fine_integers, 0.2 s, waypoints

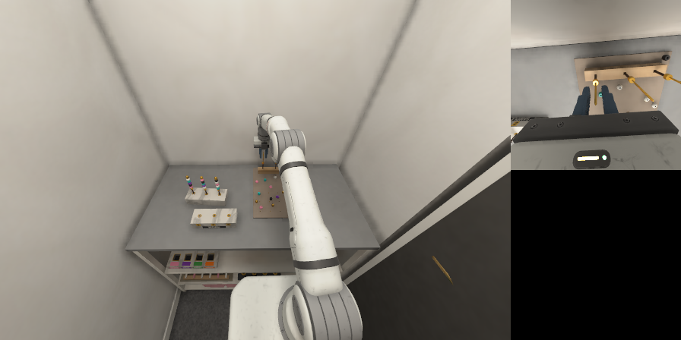R 782 79 992, 0 0 -100, -1 -100 0, 20. Base. Camera 7 148 1617, 72 -2 -69, -3 -100 0
78246,7928,99199,31372,-151,61,2020,0,0,0

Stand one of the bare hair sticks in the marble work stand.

78273,7931,98760,31371,-152,67,2020,-16,0,2
